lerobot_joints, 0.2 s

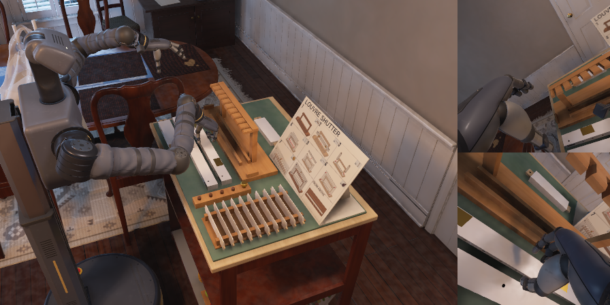R joints 65 -3 -72 69 33 -87 68, 587 97 69, -14 0 -99, 99 -5 -14, 30, tips 15 15 124, 16 78 125, 6 44 75, -10 40 66, -22 39 60. L joints 85 71 -59 128 57 -82 57, 519 286 356, 34 2 -94, -94 -4 -34, 96, tips 15 12 123, 21 -106 124, 4 -106 125, -13 -107 122, -28 -104 102. Torso joints 732. Base. Camera 79 -1298 1191, 31 71 -63, 91 -41 -1
{"right_j1.pos": 64.9, "right_j2.pos": -2.8, "right_j3.pos": -72.4, "right_j4.pos": 69.3, "right_j5.pos": 32.8, "right_j6.pos": -86.6, "right_j7.pos": 68.0, "right_grip.pos": 32, "right_thumb_x.pos": 15.1, "right_thumb_y.pos": 15.5, "right_thumb_z.pos": 124.1, "right_index_x.pos": 15.6, "right_index_y.pos": 78.0, "right_index_z.pos": 125.1, "right_middle_x.pos": 6.5, "right_middle_y.pos": 43.6, "right_middle_z.pos": 74.6, "right_ring_x.pos": -9.9, "right_ring_y.pos": 40.2, "right_ring_z.pos": 66.4, "right_little_x.pos": -21.5, "right_little_y.pos": 39.2, "right_little_z.pos": 59.8, "left_j1.pos": 85.5, "left_j2.pos": 70.6, "left_j3.pos": -58.6, "left_j4.pos": 128.2, "left_j5.pos": 57.3, "left_j6.pos": -81.6, "left_j7.pos": 56.7, "left_grip.pos": 100, "left_thumb_x.pos": 15.1, "left_thumb_y.pos": 12.0, "left_thumb_z.pos": 123.1, "left_index_x.pos": 21.1, "left_index_y.pos": -105.7, "left_index_z.pos": 124.2, "left_middle_x.pos": 4.0, "left_middle_y.pos": -106.2, "left_middle_z.pos": 125.3, "left_ring_x.pos": -12.5, "left_ring_y.pos": -106.9, "left_ring_z.pos": 121.6, "left_little_x.pos": -28.1, "left_little_y.pos": -104.4, "left_little_z.pos": 102.2, "t1.pos": 732.2, "forward.pos": 0.0, "left.pos": 0.0, "turn_left.pos": 0.0}

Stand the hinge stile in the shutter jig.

{"right_j1.pos": 66.2, "right_j2.pos": -3.6, "right_j3.pos": -74.8, "right_j4.pos": 67.2, "right_j5.pos": 34.7, "right_j6.pos": -84.6, "right_j7.pos": 69.5, "right_grip.pos": 32, "right_thumb_x.pos": 15.2, "right_thumb_y.pos": 15.3, "right_thumb_z.pos": 124.1, "right_index_x.pos": 15.6, "right_index_y.pos": 78.2, "right_index_z.pos": 125.1, "right_middle_x.pos": 5.9, "right_middle_y.pos": 44.1, "right_middle_z.pos": 74.1, "right_ring_x.pos": -10.0, "right_ring_y.pos": 40.8, "right_ring_z.pos": 66.0, "right_little_x.pos": -21.3, "right_little_y.pos": 39.2, "right_little_z.pos": 59.9, "left_j1.pos": 85.5, "left_j2.pos": 70.5, "left_j3.pos": -58.6, "left_j4.pos": 128.2, "left_j5.pos": 57.3, "left_j6.pos": -81.7, "left_j7.pos": 56.7, "left_grip.pos": 100, "left_thumb_x.pos": 15.1, "left_thumb_y.pos": 12.0, "left_thumb_z.pos": 123.1, "left_index_x.pos": 21.1, "left_index_y.pos": -105.7, "left_index_z.pos": 124.2, "left_middle_x.pos": 4.0, "left_middle_y.pos": -106.2, "left_middle_z.pos": 125.3, "left_ring_x.pos": -12.5, "left_ring_y.pos": -106.9, "left_ring_z.pos": 121.6, "left_little_x.pos": -28.1, "left_little_y.pos": -104.4, "left_little_z.pos": 102.2, "t1.pos": 731.9, "forward.pos": 0.0, "left.pos": 0.0, "turn_left.pos": 0.0}
